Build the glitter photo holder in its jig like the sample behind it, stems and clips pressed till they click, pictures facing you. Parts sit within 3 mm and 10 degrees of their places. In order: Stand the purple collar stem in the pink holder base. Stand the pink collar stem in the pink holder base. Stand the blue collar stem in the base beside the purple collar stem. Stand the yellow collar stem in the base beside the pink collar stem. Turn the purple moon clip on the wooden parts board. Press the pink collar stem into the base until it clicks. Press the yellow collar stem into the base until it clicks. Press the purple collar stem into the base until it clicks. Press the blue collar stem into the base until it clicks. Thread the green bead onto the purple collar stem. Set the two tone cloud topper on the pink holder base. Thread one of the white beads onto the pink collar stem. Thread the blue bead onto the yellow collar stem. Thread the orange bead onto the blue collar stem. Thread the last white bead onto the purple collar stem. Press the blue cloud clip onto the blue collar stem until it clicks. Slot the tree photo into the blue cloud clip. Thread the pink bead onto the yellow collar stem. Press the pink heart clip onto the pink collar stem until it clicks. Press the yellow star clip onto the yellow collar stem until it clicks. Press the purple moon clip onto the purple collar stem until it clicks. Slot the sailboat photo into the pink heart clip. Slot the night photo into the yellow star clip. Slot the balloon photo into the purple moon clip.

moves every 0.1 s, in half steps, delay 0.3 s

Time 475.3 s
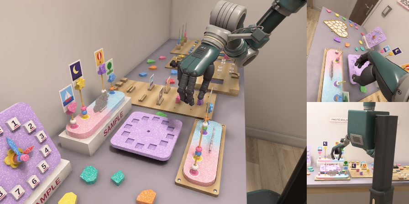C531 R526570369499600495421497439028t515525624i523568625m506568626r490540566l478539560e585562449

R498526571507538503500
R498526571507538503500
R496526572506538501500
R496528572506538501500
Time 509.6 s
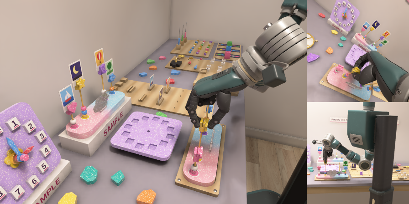C531 R528572346495600499406496534013t515531624i524560625m506559625r490543556l478541551e583567405

Rt500504499i500499500r500499503l501499503
Rt500503499m500499499r500499503l501499503
Rr500499503l501499503
Rt500502499r500499503
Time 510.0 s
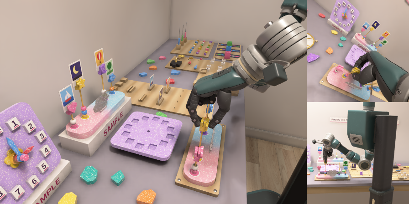C531 R528571346495600499406496534015t515530625i524560625m506560625r490542557l478541552e583567404

R504498499l500499502
Rt500502500m500499500r500500502
Rl500500501
hold
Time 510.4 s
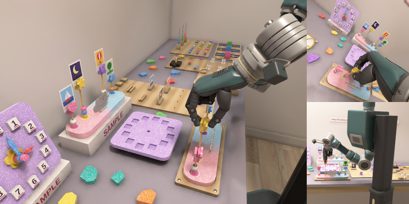C531 R528571345495600499406496534016t515530624i524561626m506560625r490541561l479540555e582566404

Rt500501500i500499500
R502498500i500499500m500499500
R502496500t500499500i500501500m500501500
R502494500t500498500
R502492500t500498500i500502500m500502500
R502492500t500497500i500504500m500505500e508500488
